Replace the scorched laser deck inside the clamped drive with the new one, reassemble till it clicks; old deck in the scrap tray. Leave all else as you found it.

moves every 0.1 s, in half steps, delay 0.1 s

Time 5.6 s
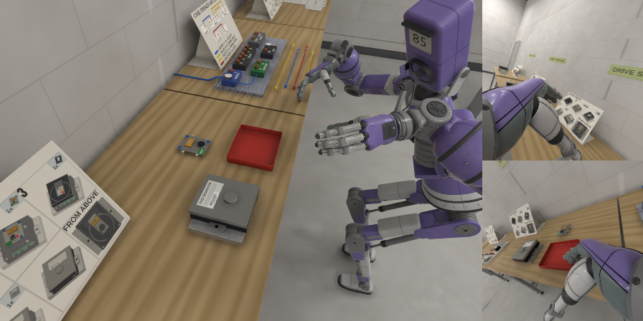C545 R574645487500551414402518510096t515488623i521606624m504606625r487607622e639671558 L550601375414542529545538581096t515512623i521394624m504394625r487393622e654614332

hold
B500501500
B501504500
B501508501
B501512501
B502516502
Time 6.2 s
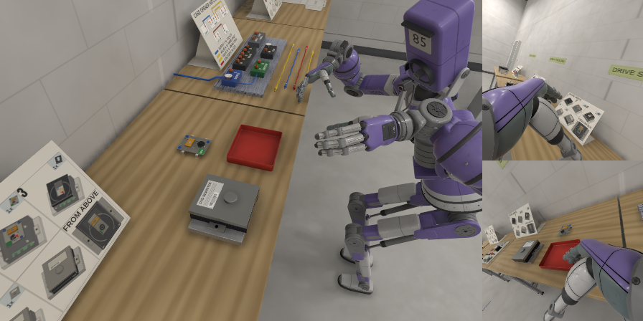C545 R573645485501551414402518510096t515488623i521606624m504606625r487607622e638671555 L549601373414542528545538581096t515512623i521394624m504394625r487393622e653614329

B503520502
B503523502
B504526502
B504529503
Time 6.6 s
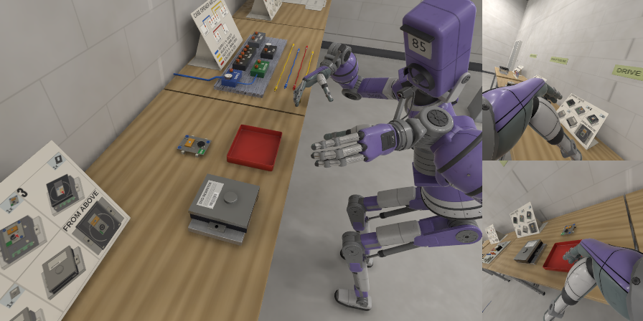C545 R568645476501551414402518509096t515488623i521606624m504606625r487607622e633671546 L545601364414543528545538581096t515512623i521394624m504394625r487393622e649614320

B504531503
B504533503
B505535503
B505536503
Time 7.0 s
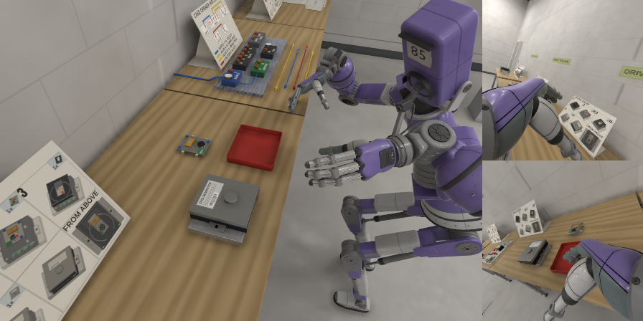C545 R562645462502551414402518509096t515488623i521606624m504606625r487607622e625671533 L540601350414542527544538582096t515512623i521394624m504394625r487393622e644614307

B505537503
B505538504
B505538504
B505537504
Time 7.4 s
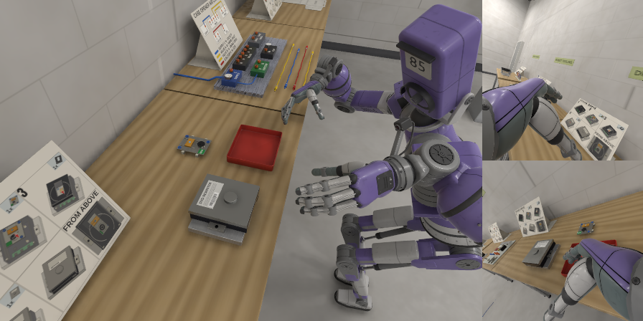C545 R554645446503551414402518507096t515488623i521606624m504606625r487607622e617671517 L533601333413542526543538582096t515512623i521394624m504394625r487393622e638614291

B505537503
B505536503
B505534503
B504532503
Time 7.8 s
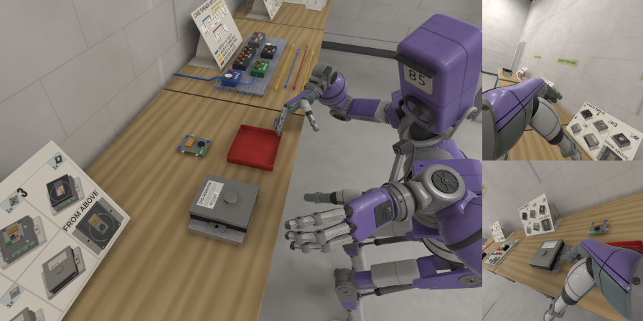C545 R546645430504551414402518506096t515488623i521606624m504606625r487607622e609671502 L527601317413542525542537582096t515512623i521394624m504394625r487393622e632614277

B504529503
B504527503
B503524502
B503521502
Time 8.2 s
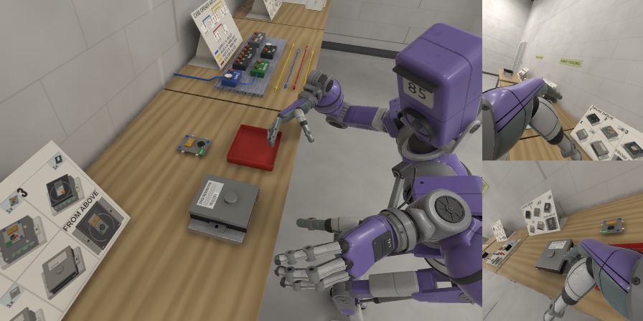C545 R541645418505551414402518506096t515488623i521606624m504606625r487607622e603671491 L522601305413542525542537583096t515512623i521394624m504394625r487393622e628614266

B502517502
B502513501
B501509500
B501505500
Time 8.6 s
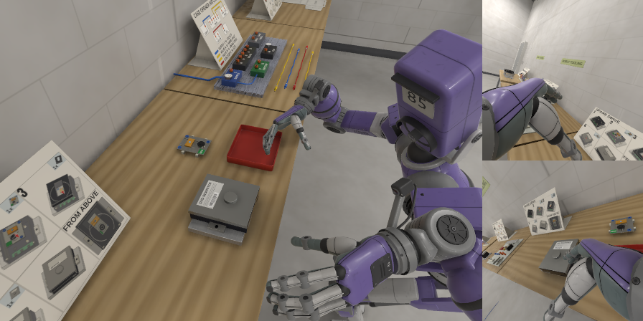C545 R538645411505551414402518505096t515488623i521606624m504606625r487607622e600671485 L520601298413542524541537583096t515512623i521394624m504394625r487393622e626614260

hold
hold
hold
Lm500503500
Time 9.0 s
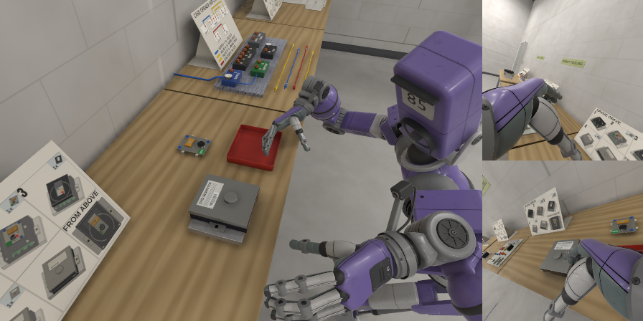C545 R537645411505551414402518505096t515488623i521606624m504606625r487607622e600671485 L519601297413542524541538583096t515512623i521394624m504394625r487393622e626614260

Li498500500m500520498r500513502
Li496500500m500547483r501546492
Li495500500m502556459r502561468
Lm502539454r502550450
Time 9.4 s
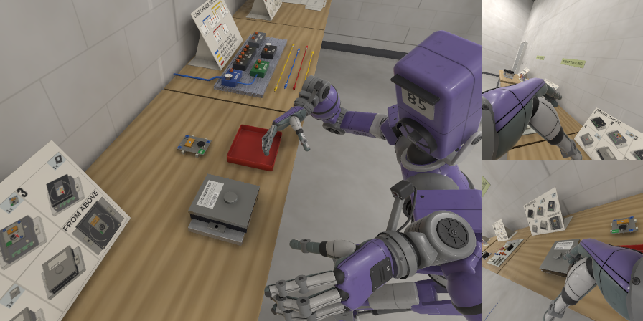C545 R537645411505551414402518505096t515488623i521606624m504606625r487607622e600671485 L519601297413542524541538583085t515512623i518395624m504430616r488425620e626614260

Li498500500m502515467r502522458
Lr501505478
hold
Lr500499495
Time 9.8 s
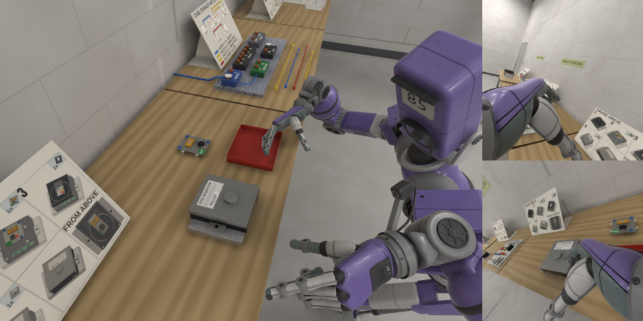C545 R537645411505551414402518505096t515488623i521606624m504606625r487607622e600671485 L519601297413542524541538583072t515512623i516395624m506456575r490461571e626614259

Rm500497500 Lr500499496
Ri498500500m500480498r500487501
Ri496500500m501453483r500460494
Ri495500500m502444459r502439468
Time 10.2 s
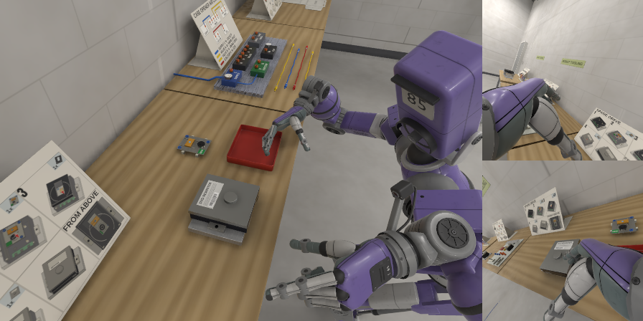C545 R537645411505551414402518505096t515488623i520606624m504593624r487599622e600671485 L519601297413542524541538583072t515512623i516395624m506456575r490460567e626614259

Rm502461454r503449451
Ri498500500m501485467r503476453
hold
hold
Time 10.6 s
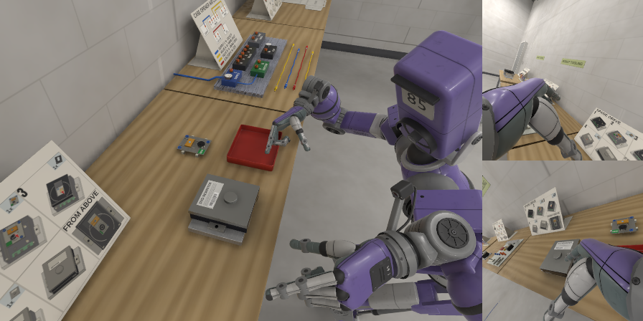C545 R537645411505551414402518505071t515488623i516604624m506544576r490540571e600671485 L519601297413542524541538583072t515512623i516395624m506456575r490460566e626614259

R491500494504500501500t500501500i500499500r500500497 L495506505494502499500t500499500i500501500
R483502486508502502500t500506501i500493501 L488514510489504495500t500494502i500506502
R472504479512504503500t500511501i500489501 L479524514483508492500t500488501i500511501
R463504473514504501500t500514501i500486498 L471530518477510493500t500486500i500515498
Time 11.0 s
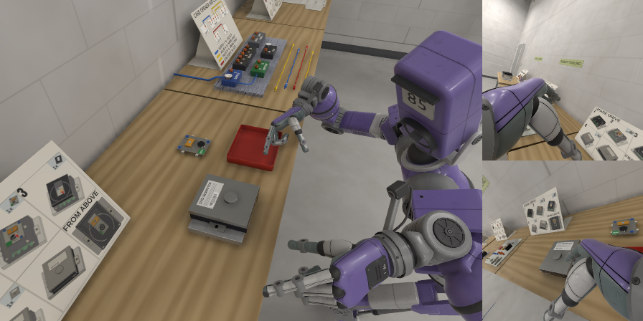C545 R535645409504554416402517507065t515492624i516600625m506544575r490540566e595669483 L518603299414546524544541580067t515509624i516398625m506456575r490460566e623613259

R456504468518506502500t500513495i500486491 L466538523472512490500t500489498i500512496
R449506462522508503500t500512489i500486484 L461542526468514489500t500491493i500510489
R446506459523508505500t501512484i500492489 L461544528468514489500t500490487i499505493
R446506457523506505500t500513496i500493499m501500498r500500499 L461544528468514489500t500491486i499504492
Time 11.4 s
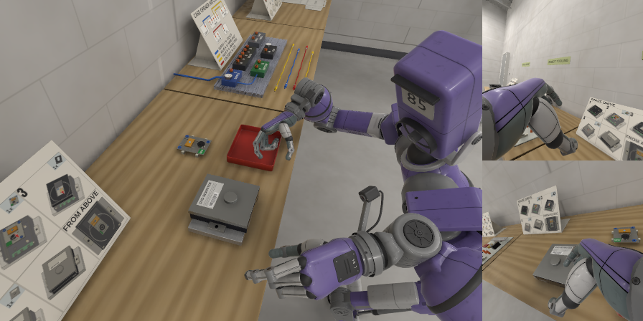C545 R524647402499566425402514513037t516509617i516580613m506544575r490540566e583663476 L510612304420557520555554564042t515493620i516416618m506456575r490460566e614612259

R446506457524506503500t499501497i500500497m501500500r500500501 L461542528468516489500t500495491i500504493
R446508459523508505500t499503497i500498498r499500500 L461544528468516489500t500497499i501504497m500500499r500500499
R447512460523508505500t501512493i502488495m500500498r500500498 L463542529468514489500t500491499i501511497m500500497r500500497
R447516460521508505500t500501498i500500499m499500500r500501500 L462542531468514489500t500498500i500501500m500501500r500500499
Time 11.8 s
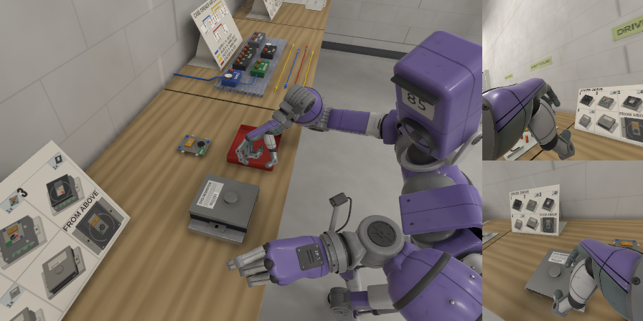C545 R512649393494578438402508520029t515517610i516577610m507544574r490540566e572656466 L502622310428568512566562543032t516485610i516421611m506456574r490460566e602612258

R449522462520506504500t501507498i502492495m500500498r500500499 L461544528468514489500t500494498i501505498m500500498r500500499
R454528465520506504500t500492499i499508499m500500502r500500501 L461544528468514489500t500491497i501508497m500500497r500500497
R469526475514504503500m500500501 L468534524474512490500t501490497m500500497e441540505
R481524485508502502500r500500501 L477526520479510493500t501506498i500494498m500500503r500500502e454544504
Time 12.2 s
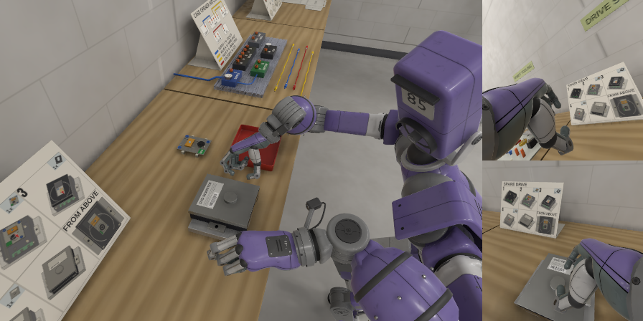C545 R502655386490586451403503525024t516520608i517574607m506544574r490540565e566652457 L494632316435576502575563520017t515476608i517431608m506456571r490460563e588620259

R486522489506502501500e495490495 L480524516483508494500t500512501i498488501m500500504e462534506
R486526489506502501500e497488497 L478526516483506494500e475486511
R487532493506502501500 L471534520475510490500i499496501e478428524
R491536494 L465540529470514489500
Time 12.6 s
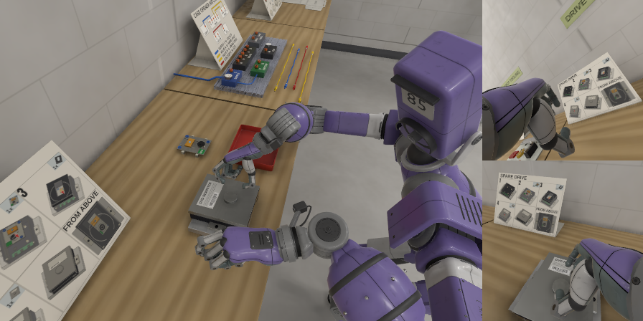C545 R498660383488589455404501526031t516515607i516579608m506544574r490540566e565651456 L489638319439579494579561506031t516485608i516421609m506456574r490460566e581616262

R497532497 L467540530472514490500
R498524500 L472536525477512491500
R500510500 L480524516483508494500
L488516510489504495500
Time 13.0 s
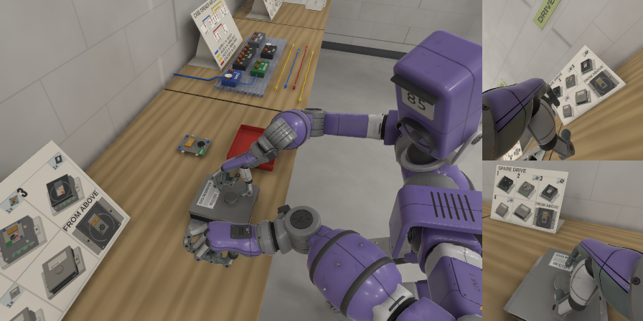C545 R497666383488589456404500527031t516515607i516579608m506544574r490540566e566653456 L482646324444581483583554487032t516486608i516421609m506456574r490460566e574604270

hold
L500502502
L500500500
hold
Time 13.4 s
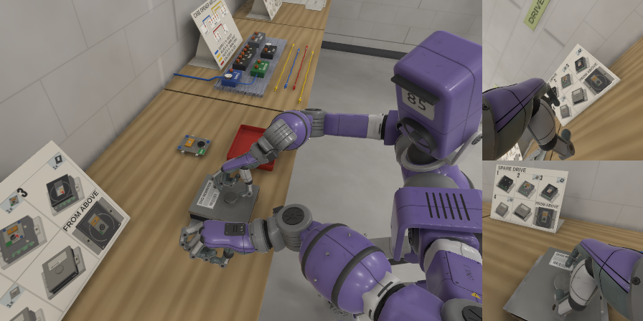C545 R497666383488589456404500527031t516515607i516579608m506544574r490540566e566654456 L481647325445581481583553485032t516486608i516421609m506456574r490460566e573602271

R500504500
R500514502
R500524502
R500526502
R500522500
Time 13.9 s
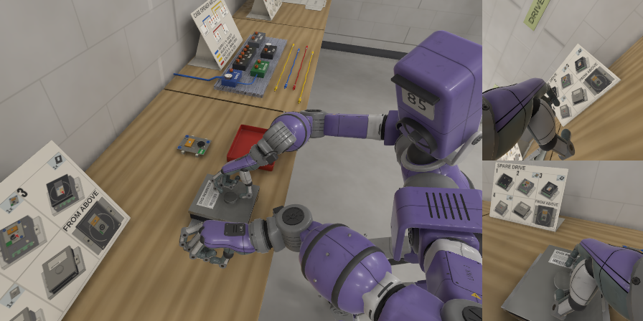C545 R497670383488589456404500527031t516515607i516579608m506544574r490540566e567656456 L481647325445581481583553485032t516486608i516421609m506456574r490460566e573602271

R500518500
R500514500
R500510500
R500510500502502500500
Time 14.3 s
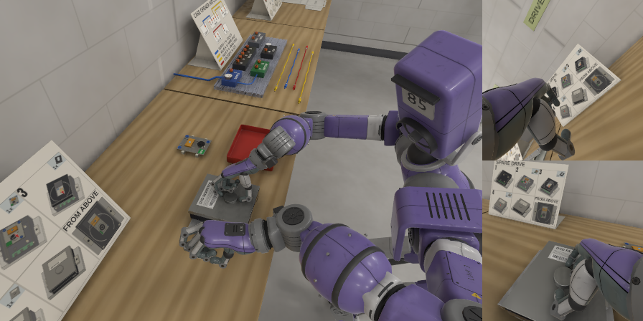C545 R497673383488589455404500527031t517515607i516579608m506544574r490540566e567657457 L482647325445581481583553485032t516486608i516421609m506456574r490460566e573602271

Rt499503499i500496500
Rt500509499i501490500
Rt500512499i501488500
Rt500511500
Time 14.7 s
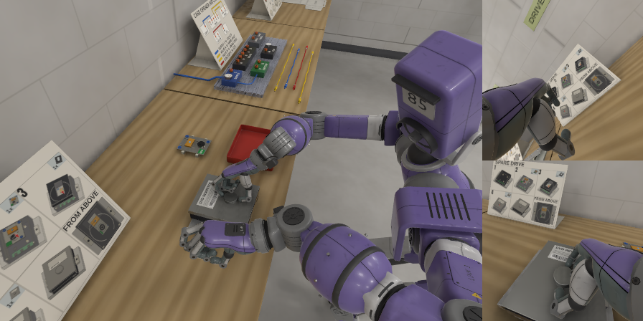C545 R497673383487589456404500527023t517520606i516573607m506544574r490540566e567657457 L481647325445581481583553485032t516486608i516421609m506456574r490460566e573602271

Rt500504499i501495498m500500499r500500499
Rt500512496i502488495m500500497r500500497
Rt501516494i503483492
Ri503484493m500500497r500500497
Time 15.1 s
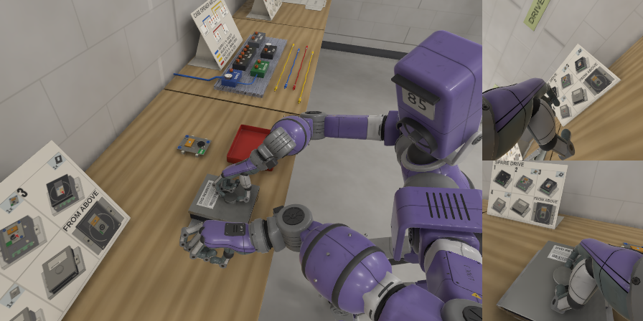C545 R497673383487589456404500527020t517522606i517572607m506544571r490540563e567657457 L481647325445581481583553485032t516486608i516421609m506456574r490460566e573602271

Rt501520493i503481492m500500497r500500497
Rm500500497
Rm500500497r500500497
R498504500
R494500501m500500497r500501497
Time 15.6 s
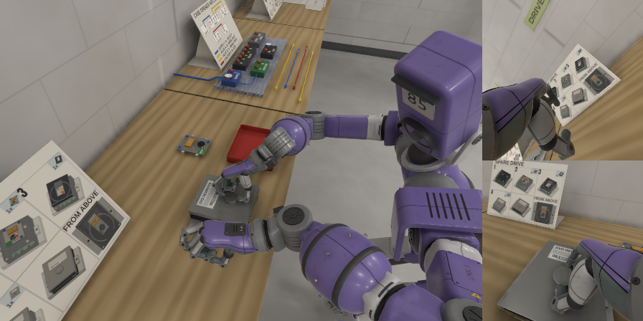C545 R497673383487589456404500527020t517522606i517572607m506544567r490541560e567657457 L481647325445581481583553485032t516486608i516421609m506456574r490460566e573602271

R487494501
R483488502m500500497r500501498
R481482504
R483476504
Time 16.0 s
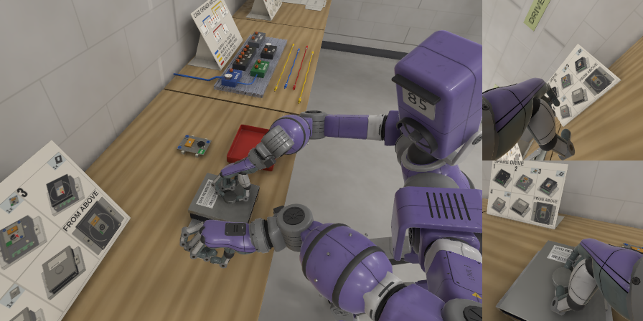C545 R496672384488589456404500527021t517520608i517569608m506544564r490542557e567655456 L482647325445581481583553485032t516486608i516421609m506456574r490460566e574602271

R489472502i503484492m500501499r500501499
R496464501t502521492
R495464505t502522491r500501499 L503500503500502500500
R482464515i503483491 L507504514503502497500
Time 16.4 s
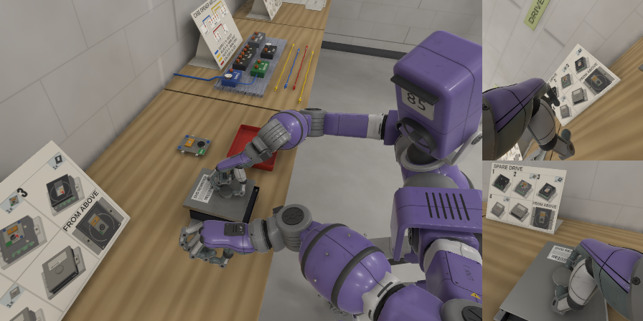C545 R493665384488589456404500527021t517521607i517570608m506545563r490543556e565651455 L481647325445581481583553484032t516486608i516421609m506456574r490460566e574602271

R467464528 L512506527506504491500
R449474544 L519508543510506484500
R436486558 L525510555513506480500
R426492568 L530512566515508477500
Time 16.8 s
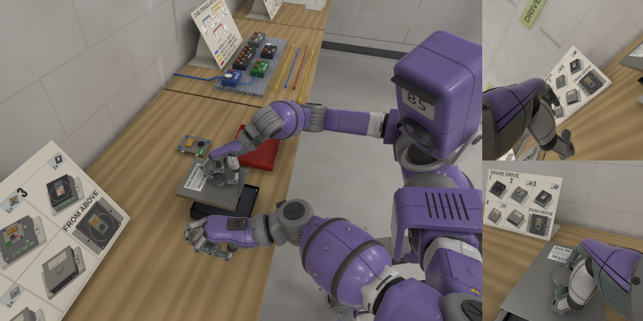C545 R485659392488589457404500527021t517522607i517571608m506545563r490543556e564646455 L485649332452587487587547484032t516486608i516421609m506456574r490460566e572598275

R424498567 L535514575518510473500
R421498569 L538516578519510471500
R426502566 L536516578518510473500
R432506559 L536516580518512473500
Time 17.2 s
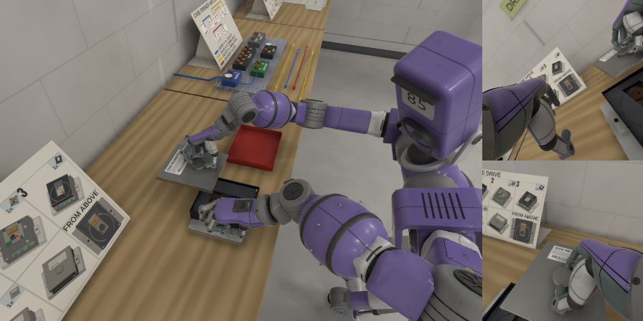C545 R468659406488589456404501527021t517522607i517571608m506545563r490543556e562640451 L493652349469595502594531483032t516486608i516421609m506456574r490460566e568592282

R444516549 L536518580519512471500
R460532534 L538518580521510472500
R474548523 L536522578520510474500
R485562511 L533530573518510475500
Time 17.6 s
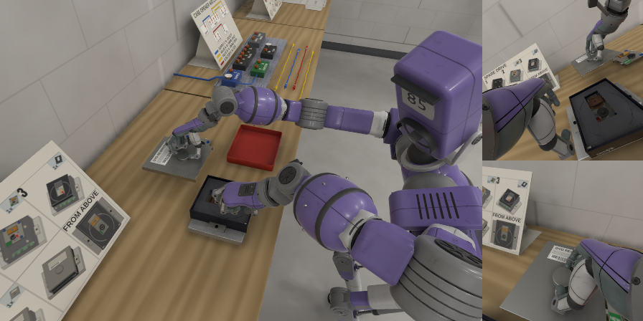C545 R458664416488589456404501527021t517522607i517571608m506545563r490543556e560637443 L502656367490598517597514479032t516486608i516421609m506456574r490460566e562589290

R493564503 L529540564515510477500
R498552500 L522548548512508482500e462528516
R500532500 L514548530508504490500e466536507
R500516500 L507542514505502495500
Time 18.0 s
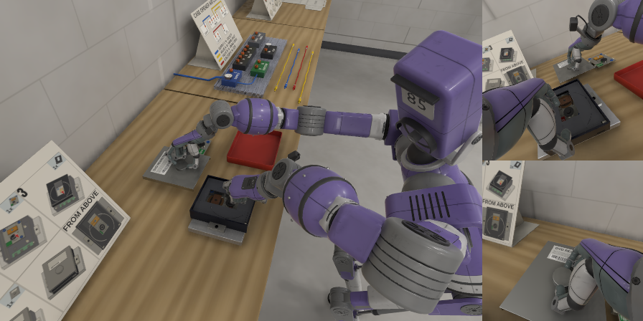C545 R456676417488589456404500527021t517522607i517571608m506545563r490543556e560643442 L508665380506596526596501474032t516486608i516421609m506456574r490460566e555594295

L503530507
hold
hold
L500500498
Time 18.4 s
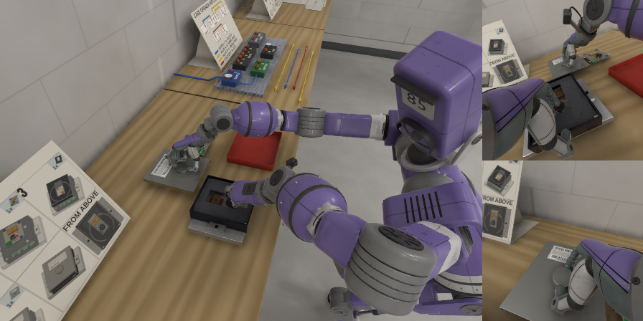C545 R456677417487589456404500527021t517522607i517571608m506545563r490543556e560643442 L509671381508596528596500473032t516486608i516421609m506456574r490460566e553596295

L500500498500500498500
hold
hold
R502514502498500500500t502520492i503483492 L500512500
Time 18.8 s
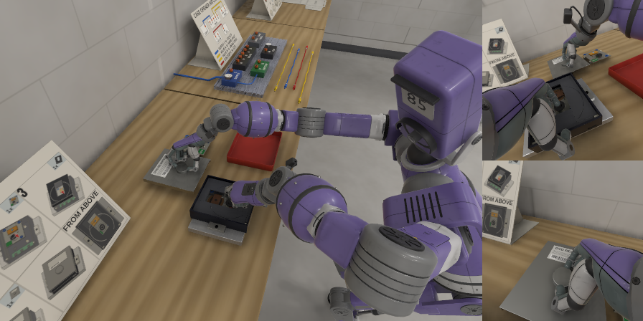C545 R456677417487589456404500527021t517522607i517571608m506545563r490543556e560643442 L509671381508596528596499473032t516486608i516421609m506456574r490460566e553596295

R501530504496500499500t502518493i503485493 L500522500
R499534506t502516493i503486494 L500528500
R500526502t501516494i502487495 L500528500500498502500
R500514500t501515494i502488495 L502524500
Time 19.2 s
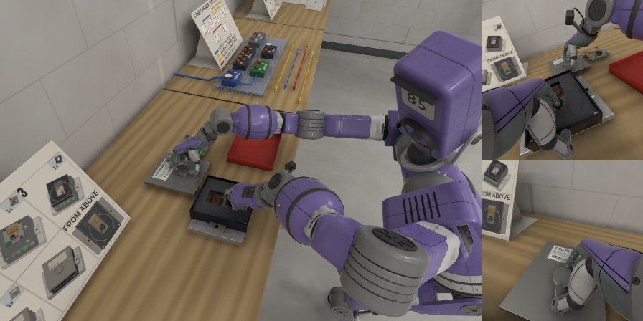C545 R456683417488588455404501527021t517522607i517571608m506545563r490543556e560646442 L509675381508596528596500473032t516486608i516421609m506456574r490460566e551598296

R500504500t501514495 L502516500500500500500
L500508500
Ri501489495
hold
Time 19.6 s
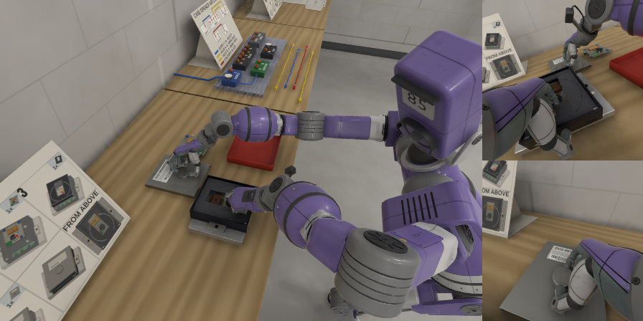C545 R456684417488588455404501527021t517522607i517571608m506545563r490543556e560647442 L509678381507596528596501473032t516486608i516421608m506456574r490460566e550599296

R500502500t501510497i501491497 Lt500497498i500502499
Rt501503499i501497499 Lt501495498i501505499
Rt500499500i501500500
Rt500498500i500501500 Li500501500
Rt500497500i500502500 Lt500496499i500504499m500500499r500500499
Rt499497500i499503500 Lt500491498i501508497m500500497r500500497
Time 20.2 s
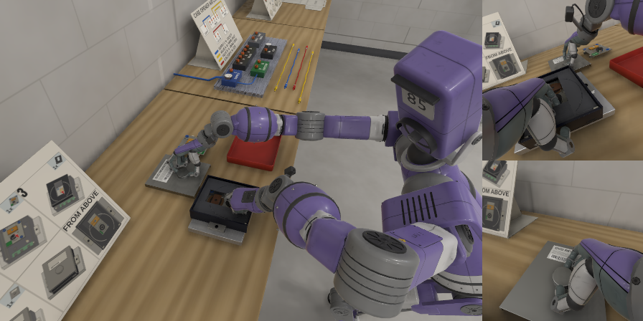C545 R456684417488588455404501527023t517520607i517572608m506545563r490543556e560647442 L509678381507596528596500473027t516482606i516424607m506456574r490460566e550600296

Rt497495501i499507500m500500502r500499502 L500502500t501488497i502512496
Rt498494501i499508500m500499505r500499505 Lt501489498m500500497r500500497
Rt498494501i499507500m500500506r500497506 Lt501489498i502512497m500500497r500500497
Rt498495501i499502500m500500506r500498506 Lm500500497
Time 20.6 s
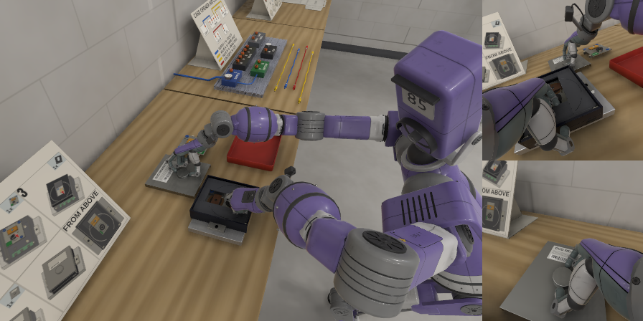C545 R456684417488588455404501527030t516516607i516579608m506544566r490542559e560646442 L509678381507596528596500473025t516480606i516425607m506456571r490460562e550600296

Ri500499500m500500506r500499505 Lm500500497r500500497
Rt499496501i500498500m500499505r500500504 Lm500500497r500499497
hold
Ri500499500 Lt501488497m500500497r500499498
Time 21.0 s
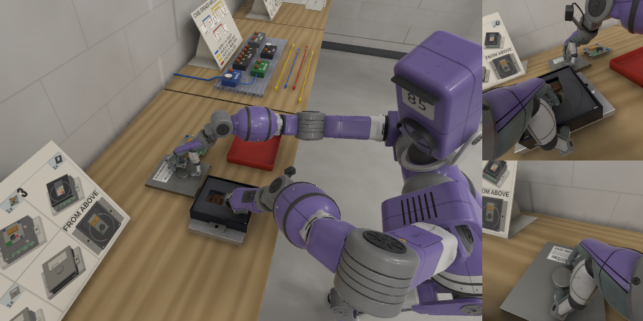C545 R456684417488588455404501527032t516514608i516579608m506544573r490540565e560646442 L509678381507596528596500473025t516481607i517425607m506456567r490459559e550600296

hold
L500500500m500500497r500499498
Rt498498500 L500492500
R500504500 L500484500
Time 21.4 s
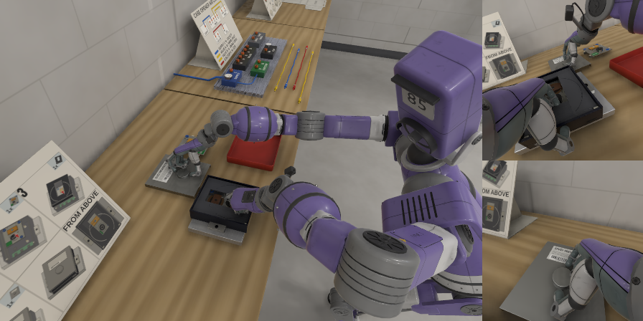C545 R456684417488588455404501527032t516514608i516579608m506543574r490540566e560646442 L509678381508596528596500473025t516481607i517425607m506456563r490458556e550599296

R500494500 L500478500m500499499r500499499
R500480500 L500474500
R500464500500500500500t500501499 L500472500
R500454498t501503499 L498470498
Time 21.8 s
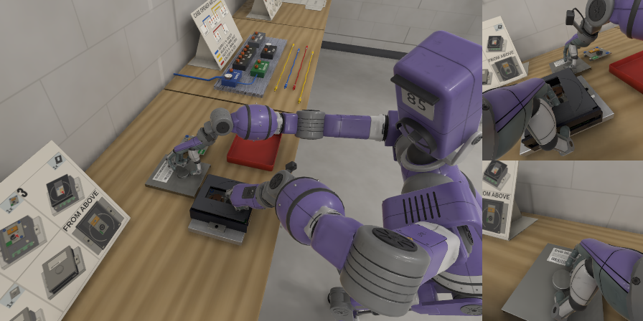C545 R456680417488588455404501527033t514513608i516579608m506543574r490540566e560644442 L509672381508596528596500473026t516481607i517425607m506455562r490457555e552596295

R503438497 L492464488502500502500
R508426492502500500500 L485460476
R523430480508500500500t501500500e504484519 L473466455501500504500
R540444468515500499500e506498528 L459476436502500509500
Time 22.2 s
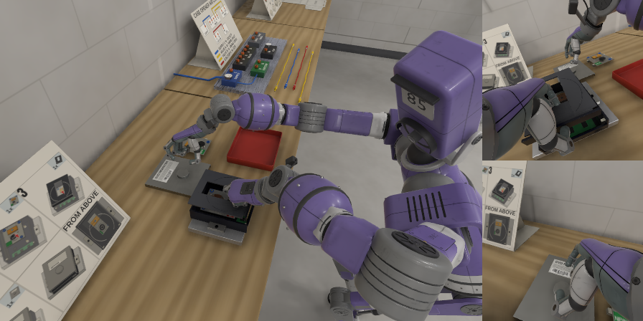C545 R459665415488590457404500527030t515515607i516579608m506543574r490540566e560639445 L506664375506596529596502473026t516481607i517425607m506455562r490457555e557595290

R555466455521502498500e510506531 L451490424502500509500
R570482442525502497500 L447500415502500511500
R580494434529500498500 L448504413502500511500
R583498432531500499500 L448504413502500511500
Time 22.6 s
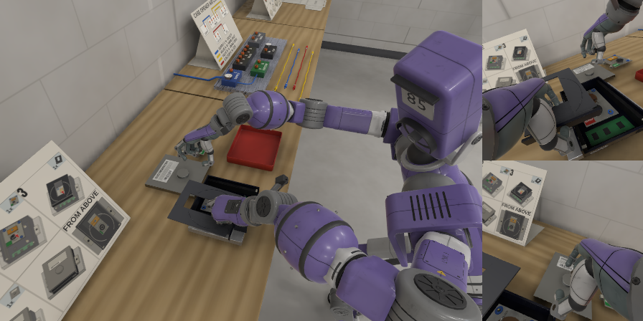C545 R473660404488596475404495528031t516515607i516579608m506543574r490540566e562640451 L494664358499595530596510473026t516481607i517425607m506455562r490457555e563603278

R583500430531500497500 L447502417504500511500
R583502428529500496500 L447504415504500511500
R576512433527502498500e490476469 L454504422502500509500
R566524443525502497500e493466474 L461504436500500508500
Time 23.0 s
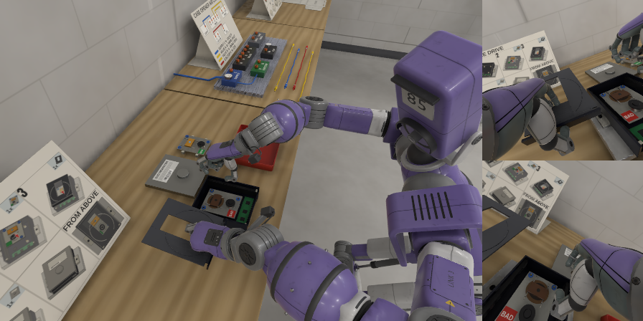C545 R491661390488599496405489528031t516515607i516579608m506543574r490540566e560636447 L483664340492594533595517473026t516481607i517425607m506455562r490457555e568613270

R547540461519500496500e495474478 L471500457501500506500
R530552476511500496500 L482500471501500504500
R516548485507500497500 L491500486
R508536493 L497500495
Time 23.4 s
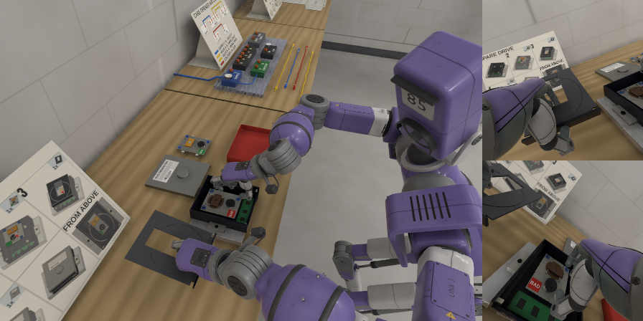C545 R498671384489599507405488527031t516515607i516579608m506543574r490540566e559635443 L478665333489594534594521473026t516481607i517425607m506455562r490457555e569616269

R502518498
hold
hold
R500512500
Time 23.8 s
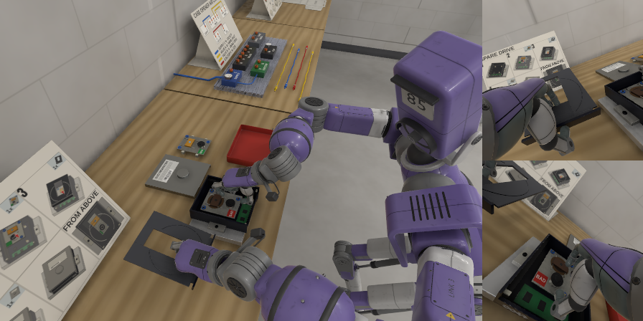C545 R498673384489599507404488527031t516515607i516579608m506543574r490540566e559636443 L478664333489594533594521473026t516481607i517425607m506455562r490457555e569616269

R500524500 L500500500
R500530500502500502500
R500528500
R500524500
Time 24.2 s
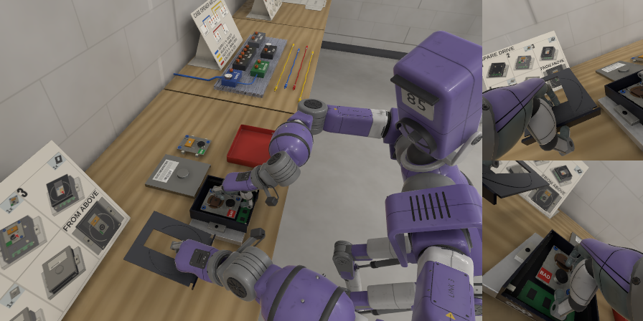C545 R498679384489599508405487527031t516515607i516579608m506543574r490540566e560639443 L478665333489594533594521473026t516481607i517425607m506455562r490457555e569616269

R500518500
hold
hold
Rt500502499i500497500
Rt501504499i501495500
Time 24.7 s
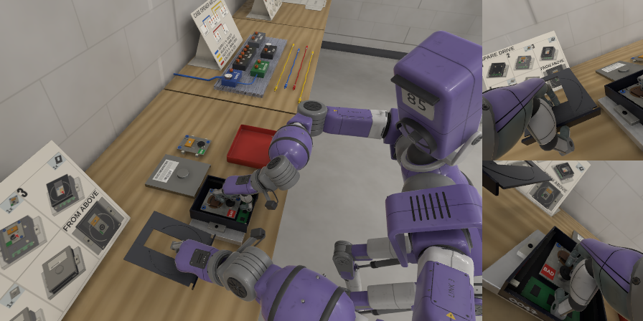C545 R498681384489599507405487527030t516516607i516579608m506543574r490540566e560640443 L478664333489594533594521473026t516481607i517425607m506455562r490457555e569616269

R500504500t501505500
Rt501505500i501495500
Rt500502500i500495500
Rt499498500i500495500
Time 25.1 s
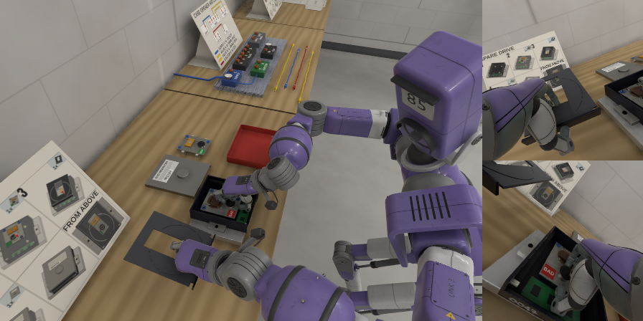C545 R498681384488599508405487527023t516520607i517574607m506543574r490540566e560640443 L478664333489594533594521473026t516481607i517425607m506455562r490457555e569616269

Rt500500499i500499500
Rt500504499i500496499m500500498r500500498
Rt501508498i501494498m500500497r500500497
Rm500500497
Rt501508499i501492498m500500497r500500497
